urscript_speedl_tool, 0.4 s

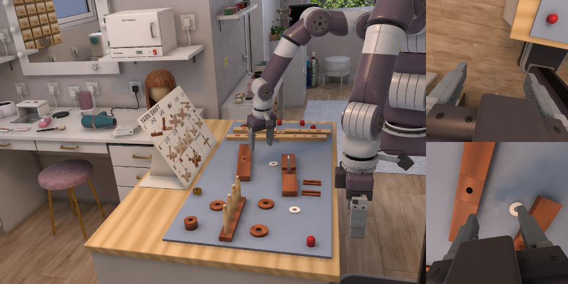R 127 606 1347, -5 99 14, 92 0 38, 64. L 264 509 711, 0 100 0, 27 0 96, 94. Base. Camera 703, -3 40 92, 100 8 0

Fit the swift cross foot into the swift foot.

speedl(in_tool([0.101, -0.040, 0.068, -0.08, -0.21, 0.68]), a=5) # right
rq_move(80) # right
speedl(in_tool([0.001, 0.000, 0.000, 0.00, 0.00, 0.00]), a=5) # left
rq_move(0) # left
set_base([0.000, 0.000, 0.000])
